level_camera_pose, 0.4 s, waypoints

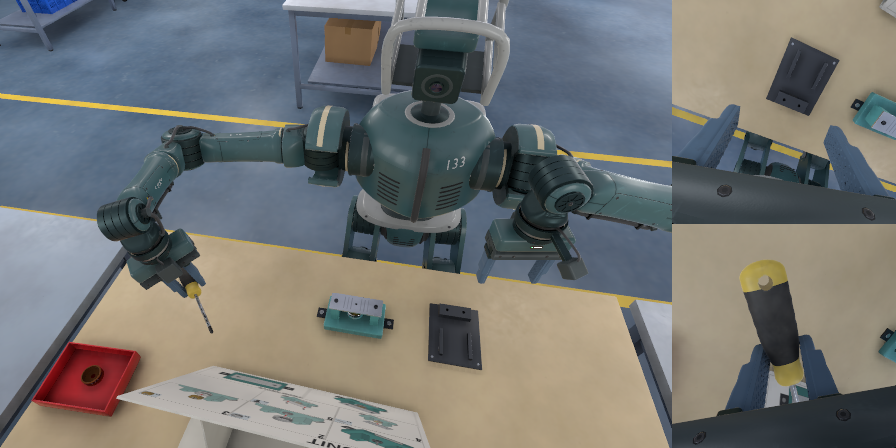R -296 653 431, 23 97 3, 82 -21 54, 29. L 294 550 381, 0 100 0, -100 0 1, 80. Base. Camera 790, 0 74 67, 100 1 0
R426663358523597503582479554029 L573638345500600500400500501080 B500500500

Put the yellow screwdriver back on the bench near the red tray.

R405667358504600504543495590000
